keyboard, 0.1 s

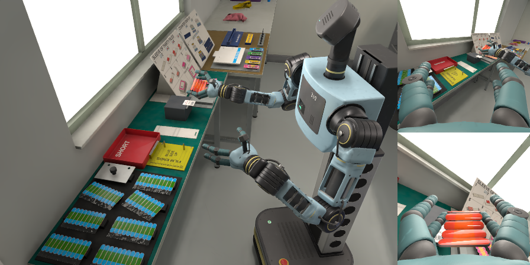R -43 686 1296, -90 -5 44, 38 -60 71, 92, tips 19 -54 131, 19 54 131, -19 39 132, -19 -39 132. L 61 615 757, -51 12 85, 85 -7 52, 112, tips 19 66 131, 19 -66 131, -19 -66 131, -19 66 131. Base. Camera 1675, -2 60 80, 100 3 0

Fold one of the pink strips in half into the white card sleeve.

R> a2 s18 k4 q1 l1
